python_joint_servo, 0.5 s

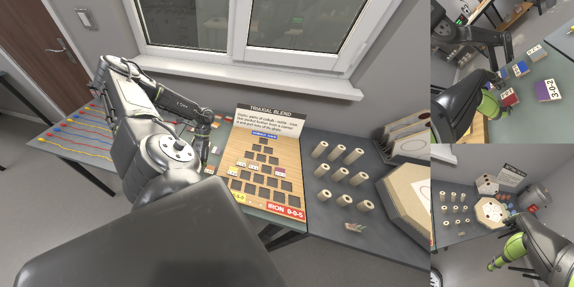R joints 129 40 -84 101 -87 97 -119, 447 -145 478, 0 0 -100, 100 0 0, 96, tips 15 -12 123, 21 106 124, 4 106 125, -13 107 122, -28 104 102. L joints 52 101 -91 111 -64 74 46, 152 432 35, -1 -1 -100, 66 75 -2, 48, tips 15 -15 124, 24 -78 125, 6 -78 125, -10 -40 66, -22 -39 59. Torso joints 390. Base. Head 63 49. Camera 56 71 596, 30 58 -75, 89 -46 0
right.servo_j([2.251, 0.694, -1.467, 1.759, -1.519, 1.690, -2.071])
right.gripper.move(0.096)
right.move_thumb(0.015, -0.012, 0.123)
right.move_index(0.021, 0.106, 0.124)
right.move_middle(0.004, 0.106, 0.125)
right.move_ring(-0.013, 0.107, 0.122)
right.move_little(-0.028, 0.104, 0.102)
left.servo_j([0.901, 1.766, -1.587, 1.945, -1.120, 1.300, 0.798])
left.gripper.move(0.048)
left.move_thumb(0.015, -0.015, 0.124)
left.move_index(0.024, -0.078, 0.125)
left.move_middle(0.006, -0.078, 0.125)
left.move_ring(-0.010, -0.040, 0.066)
left.move_little(-0.022, -0.039, 0.059)
torso.move(0.390)
base.move(0.000, 0.000, 0.000)
head.move(1.091, 0.850)

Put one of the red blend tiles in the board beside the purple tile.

left.servo_j([0.879, 1.730, -1.611, 1.913, -1.128, 1.257, 0.782])
left.gripper.move(0.039)
left.move_thumb(0.015, -0.020, 0.124)
left.move_index(0.024, -0.073, 0.125)
left.move_middle(0.006, -0.073, 0.125)
left.move_little(-0.021, -0.040, 0.059)
head.move(1.088, 0.850)
